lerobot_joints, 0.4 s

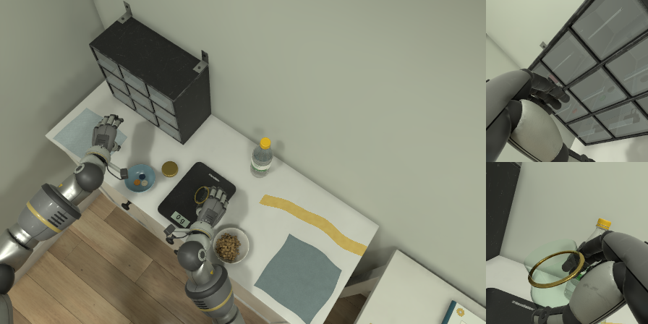R joints 27 12 -13 127 -32 -74 64, 633 -225 933, 64 -3 -76, 56 -66 50, 52, tips 20 5 104, 16 69 105, 3 69 106, -11 68 102, -25 61 91. L joints 93 21 -76 73 18 -42 61, 849 12 985, 52 -14 -84, -82 21 -54, 68, tips 12 1 104, 17 -80 105, 3 -80 105, -10 -80 102, -23 -81 90. Torso joints 189. Camera 284 -221 1991, 39 -11 -92, -16 -99 5
{"right_j1.pos": 27.2, "right_j2.pos": 12.3, "right_j3.pos": -13.4, "right_j4.pos": 126.7, "right_j5.pos": -31.7, "right_j6.pos": -74.0, "right_j7.pos": 63.6, "right_grip.pos": 64, "right_thumb_x.pos": 20.2, "right_thumb_y.pos": 4.9, "right_thumb_z.pos": 104.2, "right_index_x.pos": 16.3, "right_index_y.pos": 68.8, "right_index_z.pos": 105.3, "right_middle_x.pos": 3.4, "right_middle_y.pos": 69.2, "right_middle_z.pos": 106.5, "right_ring_x.pos": -11.0, "right_ring_y.pos": 68.4, "right_ring_z.pos": 102.0, "right_little_x.pos": -24.7, "right_little_y.pos": 61.2, "right_little_z.pos": 91.5, "left_j1.pos": 93.4, "left_j2.pos": 20.9, "left_j3.pos": -76.2, "left_j4.pos": 73.3, "left_j5.pos": 17.5, "left_j6.pos": -41.6, "left_j7.pos": 61.3, "left_grip.pos": 85, "left_thumb_x.pos": 12.2, "left_thumb_y.pos": 1.0, "left_thumb_z.pos": 104.3, "left_index_x.pos": 17.4, "left_index_y.pos": -79.6, "left_index_z.pos": 105.5, "left_middle_x.pos": 3.1, "left_middle_y.pos": -79.9, "left_middle_z.pos": 105.1, "left_ring_x.pos": -10.5, "left_ring_y.pos": -79.6, "left_ring_z.pos": 102.2, "left_little_x.pos": -23.2, "left_little_y.pos": -80.7, "left_little_z.pos": 89.5, "t1.pos": 188.9}

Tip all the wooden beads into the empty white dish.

{"right_j1.pos": 25.5, "right_j2.pos": 12.1, "right_j3.pos": -11.2, "right_j4.pos": 117.2, "right_j5.pos": -26.5, "right_j6.pos": -55.5, "right_j7.pos": 93.5, "right_grip.pos": 46, "right_thumb_x.pos": 18.9, "right_thumb_y.pos": 58.0, "right_thumb_z.pos": 84.2, "right_index_x.pos": 16.7, "right_index_y.pos": 36.0, "right_index_z.pos": 96.2, "right_middle_x.pos": 4.2, "right_middle_y.pos": 48.3, "right_middle_z.pos": 100.4, "right_ring_x.pos": -10.1, "right_ring_y.pos": 62.1, "right_ring_z.pos": 101.1, "right_little_x.pos": -23.1, "right_little_y.pos": 59.7, "right_little_z.pos": 91.3, "left_j1.pos": 93.3, "left_j2.pos": 20.9, "left_j3.pos": -76.2, "left_j4.pos": 73.3, "left_j5.pos": 17.5, "left_j6.pos": -41.6, "left_j7.pos": 61.3, "left_grip.pos": 85, "left_thumb_x.pos": 12.2, "left_thumb_y.pos": 0.7, "left_thumb_z.pos": 104.3, "left_index_x.pos": 17.4, "left_index_y.pos": -80.5, "left_index_z.pos": 105.4, "left_middle_x.pos": 3.1, "left_middle_y.pos": -80.5, "left_middle_z.pos": 105.3, "left_ring_x.pos": -10.4, "left_ring_y.pos": -79.8, "left_ring_z.pos": 102.2, "left_little_x.pos": -23.2, "left_little_y.pos": -80.5, "left_little_z.pos": 89.5, "t1.pos": 189.1}
